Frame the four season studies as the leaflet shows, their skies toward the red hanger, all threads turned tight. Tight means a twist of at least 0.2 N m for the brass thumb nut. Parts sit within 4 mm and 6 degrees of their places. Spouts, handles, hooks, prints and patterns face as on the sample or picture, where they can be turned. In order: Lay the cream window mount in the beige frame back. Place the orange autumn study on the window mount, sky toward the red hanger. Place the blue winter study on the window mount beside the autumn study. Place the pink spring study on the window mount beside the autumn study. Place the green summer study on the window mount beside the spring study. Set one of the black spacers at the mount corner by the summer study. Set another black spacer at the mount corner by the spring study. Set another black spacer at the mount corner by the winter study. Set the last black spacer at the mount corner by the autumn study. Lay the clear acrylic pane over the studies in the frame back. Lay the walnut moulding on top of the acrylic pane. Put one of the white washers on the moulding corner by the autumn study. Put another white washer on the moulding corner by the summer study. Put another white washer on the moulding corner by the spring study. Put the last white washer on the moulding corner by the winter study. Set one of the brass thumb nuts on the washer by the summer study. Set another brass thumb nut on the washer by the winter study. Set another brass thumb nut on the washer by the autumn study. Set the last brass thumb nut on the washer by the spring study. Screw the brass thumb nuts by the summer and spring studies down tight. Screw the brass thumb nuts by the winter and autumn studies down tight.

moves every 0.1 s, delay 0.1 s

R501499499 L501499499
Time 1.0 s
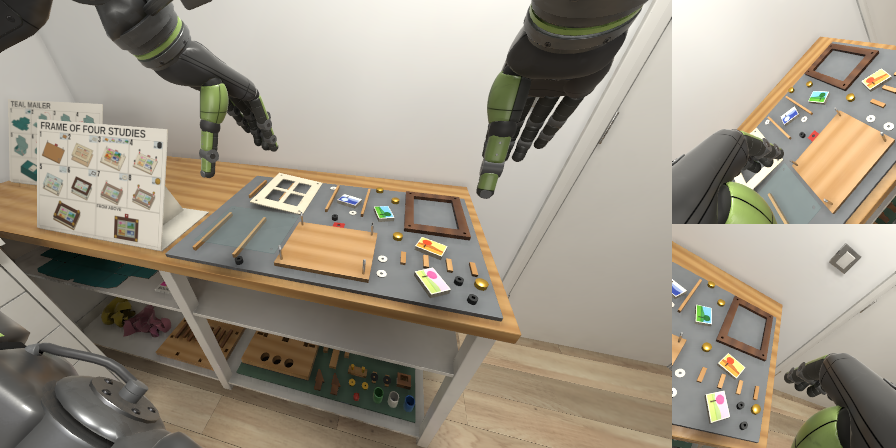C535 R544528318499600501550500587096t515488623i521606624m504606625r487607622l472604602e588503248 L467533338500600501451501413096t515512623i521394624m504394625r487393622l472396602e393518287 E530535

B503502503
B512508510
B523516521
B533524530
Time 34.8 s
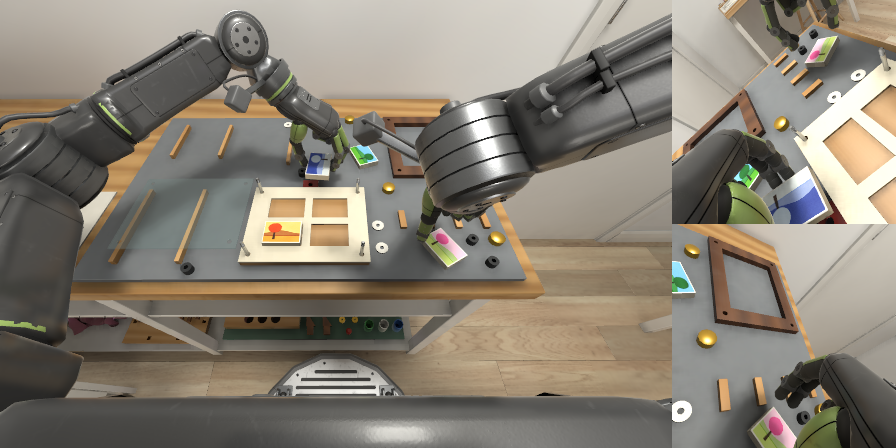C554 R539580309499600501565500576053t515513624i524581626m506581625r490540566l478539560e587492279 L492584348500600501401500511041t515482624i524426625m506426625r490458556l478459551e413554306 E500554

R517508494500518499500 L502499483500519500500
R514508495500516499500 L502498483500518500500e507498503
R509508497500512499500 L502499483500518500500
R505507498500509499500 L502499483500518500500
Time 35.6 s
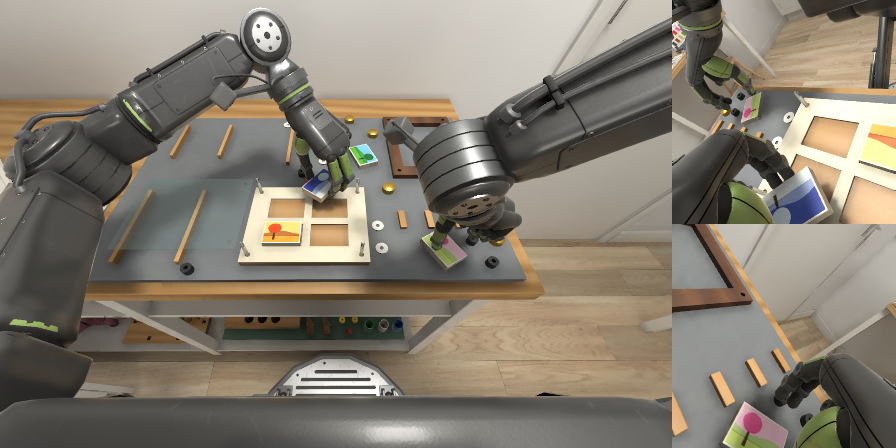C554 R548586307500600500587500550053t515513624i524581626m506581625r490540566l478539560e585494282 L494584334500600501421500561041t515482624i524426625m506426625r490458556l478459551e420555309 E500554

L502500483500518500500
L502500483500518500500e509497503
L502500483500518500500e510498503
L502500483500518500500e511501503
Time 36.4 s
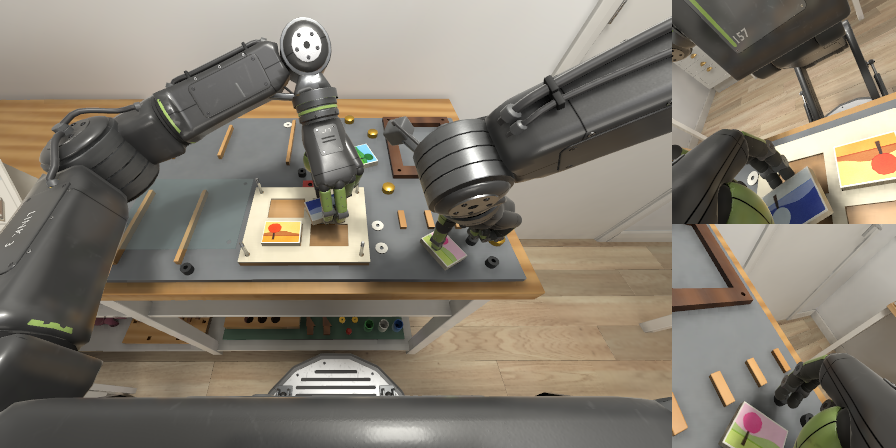C554 R548586307500600500586500550053t515513624i524581626m506581625r490540566l478539560e585494282 L496585321500600500462500592041t515482624i524426625m506426625r490458556l478459551e428554311 E500554

L502503484500517500500e508490503
L501503486500516500500e508493501
L501503489500513500500e507495501
L500503493500508500500e505496501
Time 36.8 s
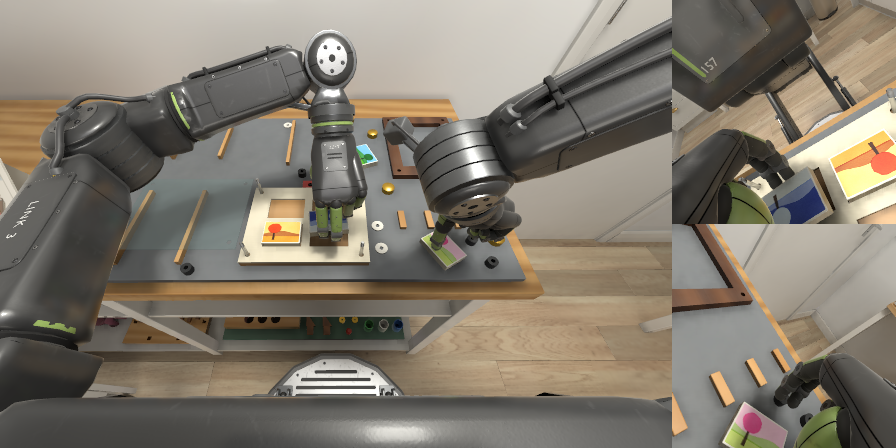C554 R547586307500600500586500550053t515513624i524581626m506581625r490540566l478539560e585494282 L497587314500600500491500600041t515482624i524426625m506426625r490458556l478459551e431550312 E500554

L500502496500504500500e504497501
hold
hold
hold
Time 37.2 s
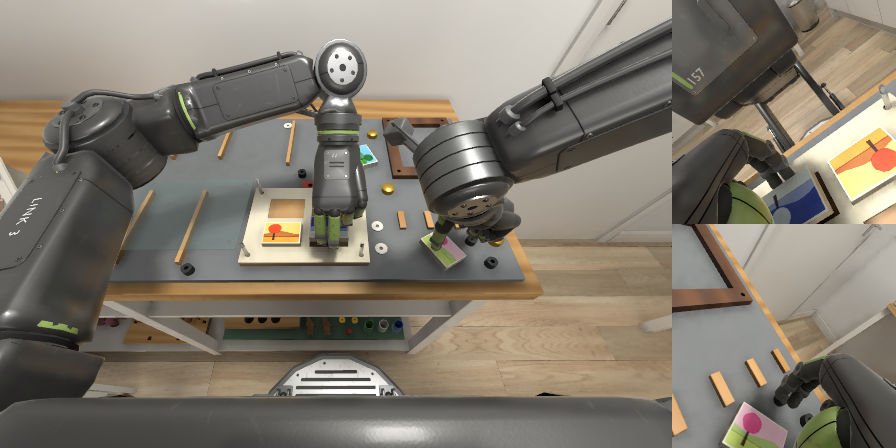C554 R547586307500600500586500550053t515513624i524581626m506581625r490540566l478539560e585494283 L497588312500600500499500600041t515482624i524426625m506426625r490458556l478459551e433549313 E500554

hold
hold
R499499499
R498499499
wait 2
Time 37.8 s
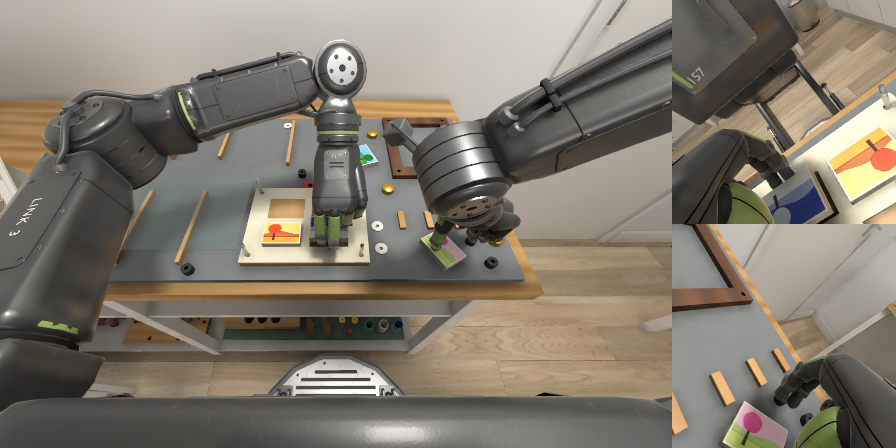C554 R547586307500600500586500550053t515513624i524581626m506581625r490540566l478539560e585494283 L497588312500600500498500600041t515482624i524426625m506426625r490458556l478459551e433549313 E500554

hold
L499501498
L499504498
L499504498
L500502499
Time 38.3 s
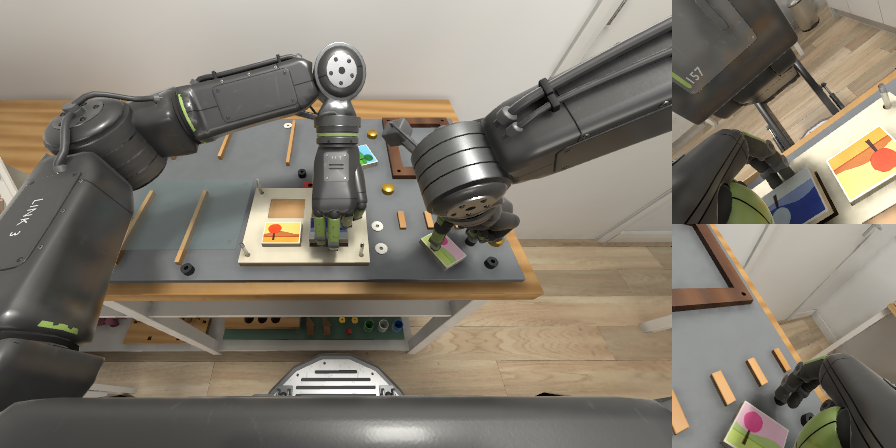C554 R547586307500600500586500550053t515513624i524581626m506581625r490540566l478539560e585494283 L497589312500600500499500600041t515482624i524426625m506426625r490458556l478459551e432550312 E500554

L500501499
L500501499t502487498m500507498r500499499l500499500
L499501499
L499502499
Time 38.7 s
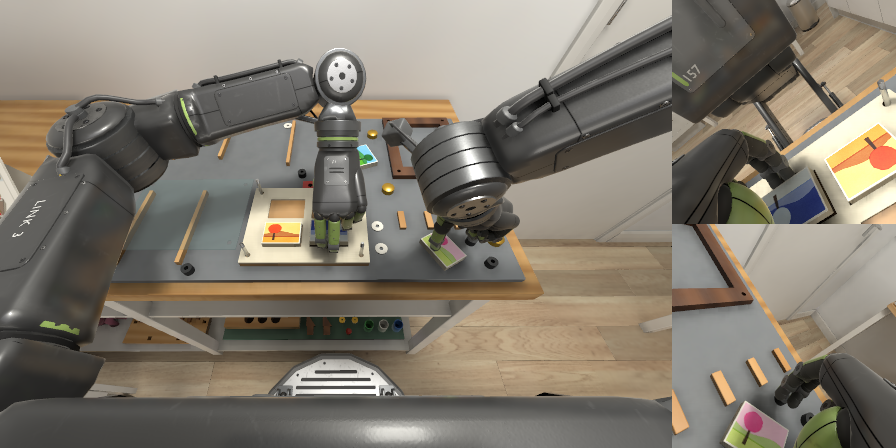C554 R547586307500600500586500550053t515513624i524581626m506581625r490540566l478539560e585494283 L497590312500600500498500600041t515482624i524426625m506426625r490458556l478459551e432550312 E500554

L500502499
L500501499
hold
Lt500490499i499505500m500505499
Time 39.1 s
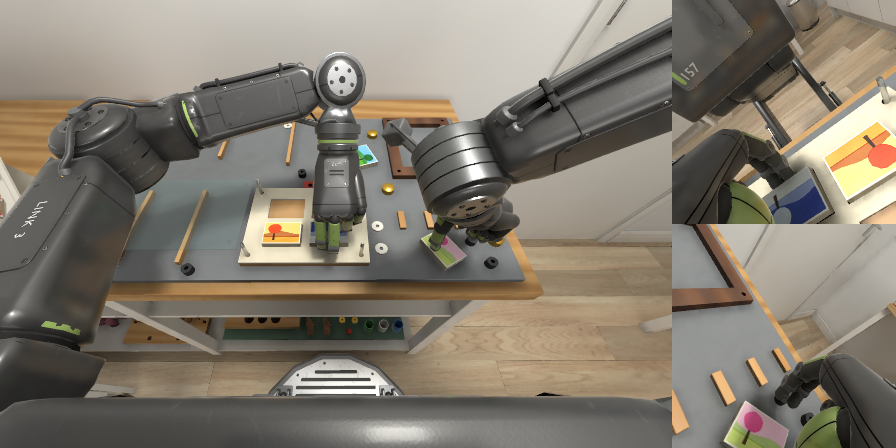C554 R547586307500600500586500550053t515513624i524581626m506581625r490540566l478539560e585494283 L497591312500600500498500600041t516482624i524426625m506426625r490457556l478458551e432551312 E500554

R498504499 Lt500497500i500502500m500502500
R497510499 L499497499t500501500i500499500m500499500
R497513499 L499493500500499500500t500503500i500497500m500497500
R498514499 L499488500500498500500i500497500m500497500
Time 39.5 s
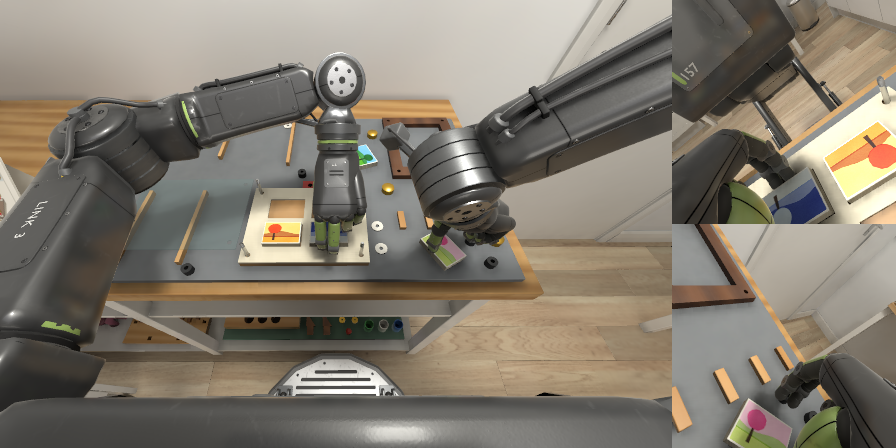C554 R547589307500600500586500550053t515513624i524581626m506581625r490540566l478539560e583495285 L497591312500600500498500600043t515484625i523425626m506425626r490457556l478458551e432551313 E500554

R499512499 L496486500500493500500
R499509499t500505500i500495500m500495500 L493487501500488500500i500498500m500498500r500501502l500501501
R499505499 L490489502500484500500r500502506l500500503
Rt500505500i500495500m500495500 L487489503500482500500r500502504l500501504e477493494
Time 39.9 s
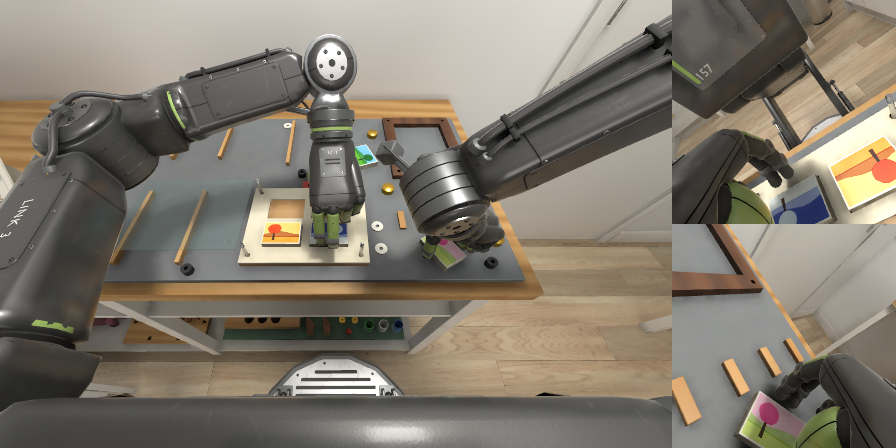C554 R546594307500600500586500550052t515513624i524580626m506580625r490540566l478539560e581497289 L496586312500600500488500599048t515486624i523422626m506422625r490457556l478458551e429549312 E500554

Rt500504500i500494500m500495500 L486490504500482500500r500503505l501502506
R500499499t500499500i500494500m500495500 L485491504500482500500r500502504
Rt500503500i500498500m500499500 L485491504500481500500l500500503
Rt501510499i499498499m500498499r500500498l501501498 L484492505500481500500t500499500r500500502l500500502
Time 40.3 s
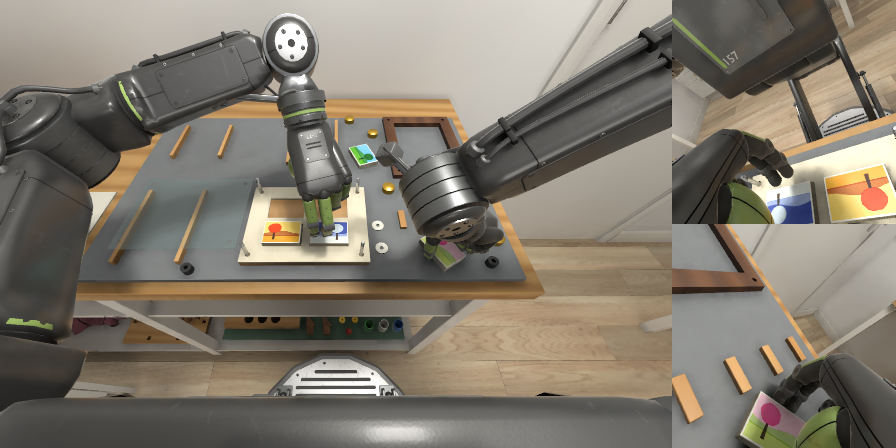C554 R546594307500600500586500550043t515516625i524574626m506575626r490540566l478539560e581497289 L490582314500600500463500593049t515486624i523421626m506421625r490461562l478461557e419546309 E500554

Rt501516498i499496499m500497499r500500497 L484492504500481500500r500500502
R500498499l501501497 L484492504500481500500r500499502e475494487
R498491500500498500500i499492498m500493498r500500497 L485493505500482500500
R494482501500495500500r500500497l501500498 L485493505501482500500
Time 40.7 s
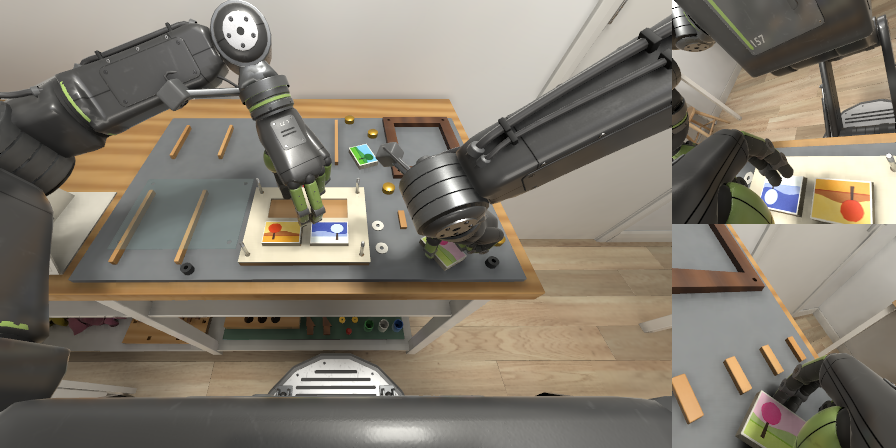C554 R546594307500600500586500550042t515519624i524575626m507575625r490540564l479540558e581497289 L483579316500600500438500578049t515485624i523421626m506421625r490461565l478461559e408545304 E500554

R483478504500490500500l500500498 L484494504501481500500
R471479508500485500500t501514497i500492499r500500497l500500498 L484494504500481500500
R461483511500483500500e479492501 L484494505500482500500
R456488513500482500500r500501497l500501498e474494505 L484494505500482500500
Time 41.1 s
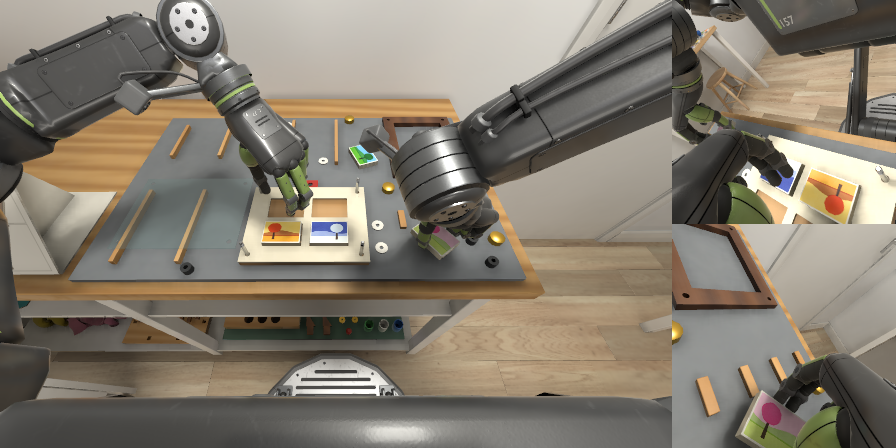C554 R539586309500600500578500562041t515518625i524574625m507575625r490540561l479540555e580494286 L476576319500600500419500558049t515485624i523421626m506421625r490460566l478461559e398544297 E500554

R454492513500481500500e473499509 L484494504500482500500
R455495513500481500500e475502510 L484494504500482500500
R454497513500481501500r500501498l500501498e475504510 L485494504500481500500
R455499513500481501500e475506511 L485494505500481500500
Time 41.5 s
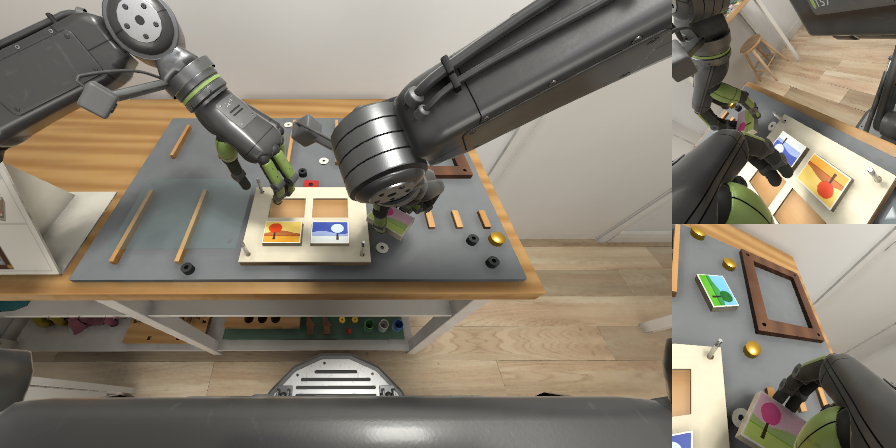C554 R520582314501600500558500581041t515518624i524574625m507575625r490541558l478541553e568493289 L470574321500600500406500534049t515485624i523421626m506421625r490460566l478461559e390543290 E500554

R454500513500480501500e476508511 L485494505500482501500
R455502513500481501500r500501499e476509511 L485495505500482501500
R455503513501481501500e476511510 L485495504500481500500
R456504513501481501500e477512510 L485494504500481500500
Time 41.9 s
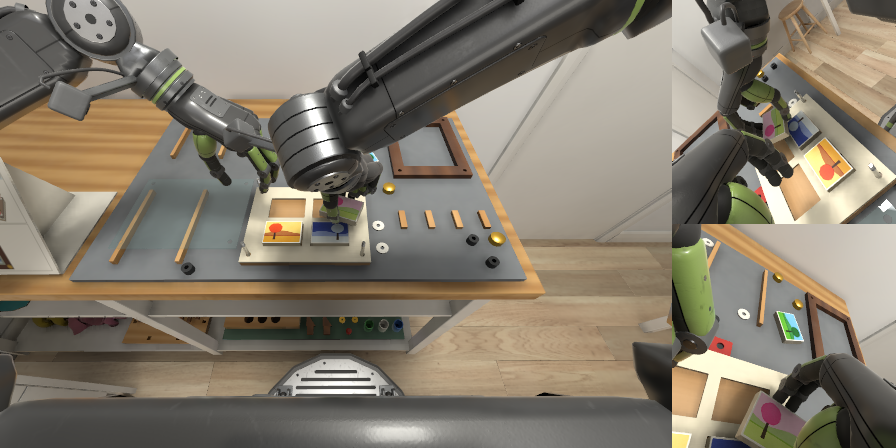C554 R500583320501600499533500594041t515518624i524574625m507575625r490542556l478542551e557496293 L463572323500600500400500507049t515485624i523421626m506421625r490460566l478461559e384542283 E500554

R457506511500482501500e480518513 L485495504500482500500
R461507510500484501500e485525518 L485495505501482500500
R471508508500487501500e492528519 L485495505501482501500
R482507506501490501500e497525516 L485495505500482501500
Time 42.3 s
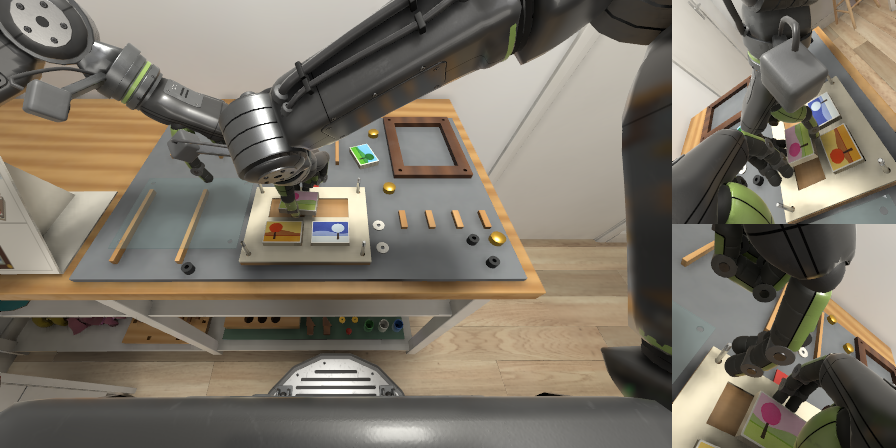C554 R481585326501600500507500600041t515518624i524574625m507575625r490542556l478542551e549504299 L456570326501600500402501479049t515485624i523421626m506421625r490460566l478461559e379541275 E500554

R492505502e499515509 L485495505500481500500
R498501500 L485495504500481500500
L485496504500481500500
Rt502514498r499501500 L485496504500482501500
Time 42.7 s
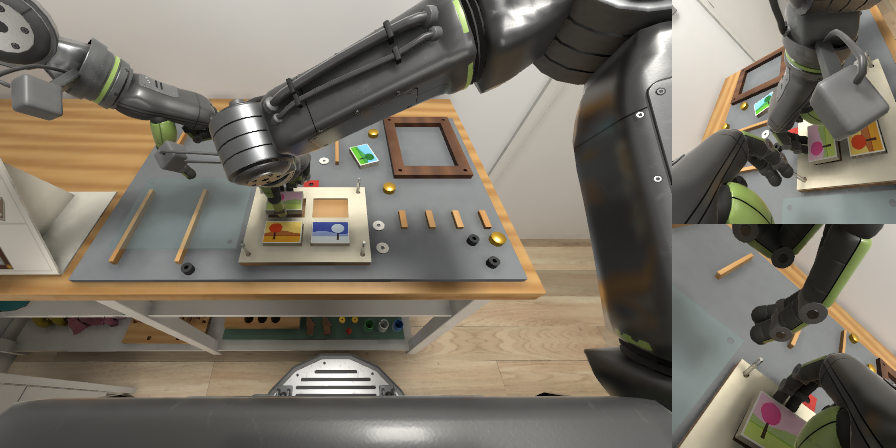C554 R476588327500600500498500600041t515518624i524574625m507575625r490542556l478542551e548511303 L449569328500600500412500453049t515485624i523421626m506421625r490460566l478461559e376541268 E500554

L485496505500482501500
L485496505500482501500
L484496505500481500500
L484496505501481500500
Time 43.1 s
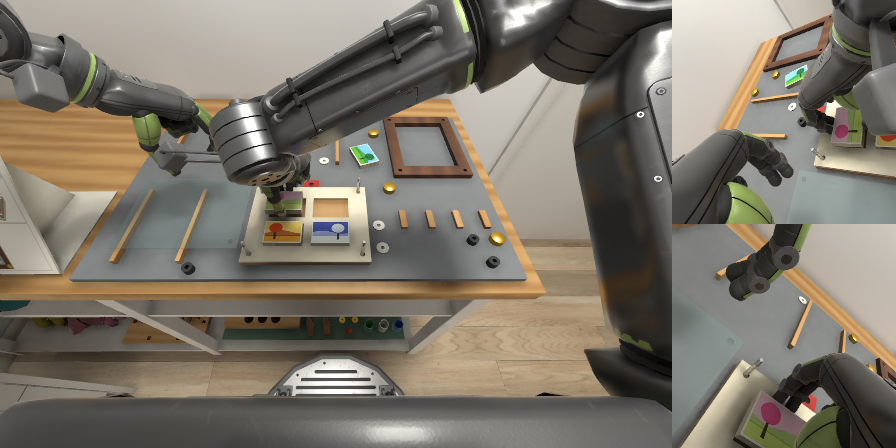C554 R476588327500600500498500600041t515518624i524574625m507575625r490543556l478542551e548511303 L442568330500600500428500430049t515485624i523421626m506421625r490460566l478461559e374541264 E500554

L485497504501482501500
L485498504500482501500
L485498505500482500500e498497493
L487499504500484500500
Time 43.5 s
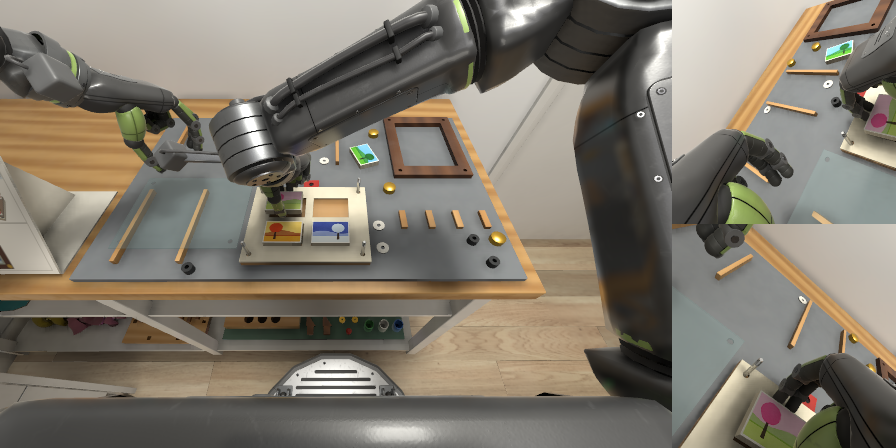C554 R476588327500600500498500600041t515518624i524574625m507575625r490543556l478542551e548511304 L435567333500600500450500413049t515485624i523421626m506421625r490460566l478461559e372541261 E500554

L491500502500488500500
L494502501500491501500
hold
hold
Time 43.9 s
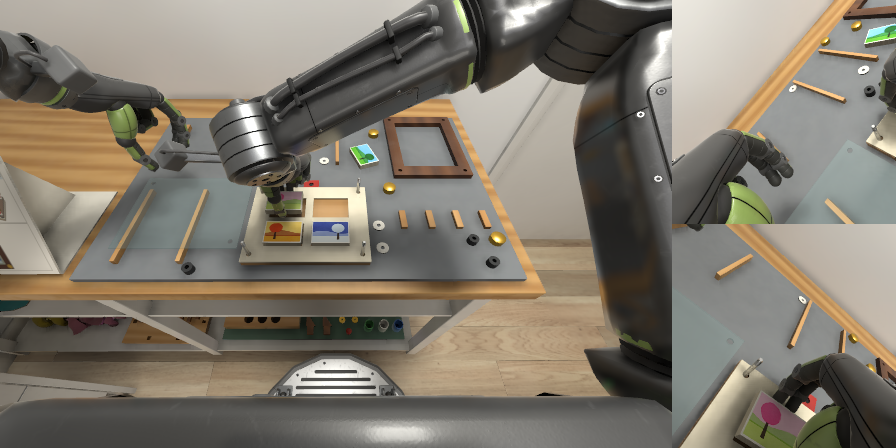C554 R476588327500600500498500600041t515518624i524574625m507575625r490543556l478542551e548511303 L430567334500600500468500405049t515485624i523421626m506421625r490460566l478461559e372541259 E500554

L501499499500500500500
hold
R501499499
hold
R502499499 L502498499
hold
R502499499
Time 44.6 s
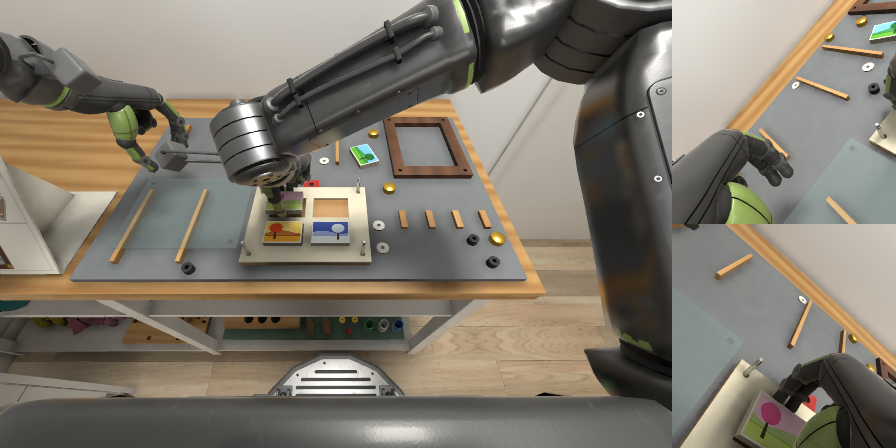C554 R476588327500600500498500600041t515518624i524574625m507575625r490543556l478542551e548511303 L430568334500600500469500405049t515485624i523421626m506421625r490460566l478461559e372541259 E500554

hold
hold
R502500500 Lt500505500i500495500m500495500
R502501500499501500500e501508505
R502501499e502511506
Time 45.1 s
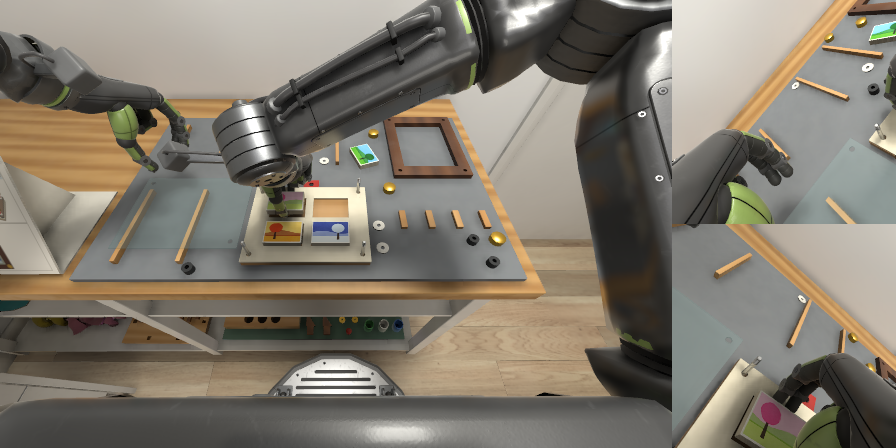C554 R477588328500600500499500600041t515518624i524574625m507575625r490543556l478542551e549511304 L430567334500600500469500405053t515487624i523419626m506419625r490460566l478461559e372541259 E500554

R501501499e501510505
R501501499e500506503
R501501499
R501501499
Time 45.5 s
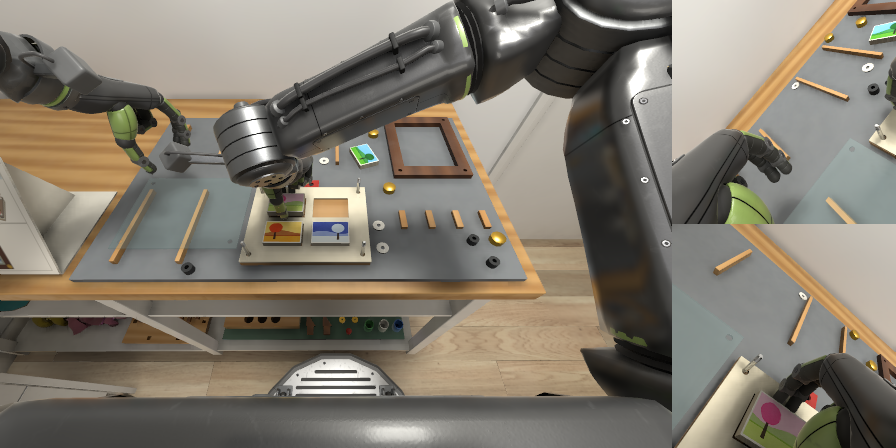C554 R477589327500600499499501600041t515518624i524574625m507575625r490543556l478542551e550515306 L430567334500600500469500405058t515490624i523417626m506417625r490460566l478461559e372541259 E500554

R501502499
R501502499
R501501499
R501500499
